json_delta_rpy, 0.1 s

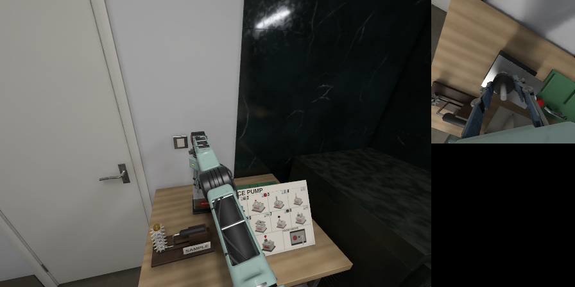R 738 39 164, 2 0 -100, 67 -74 2, 52. Base. Camera 9 115 754, 88 -20 -43, -22 -98 0

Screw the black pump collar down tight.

{"arm": {"grip": 0.35}}
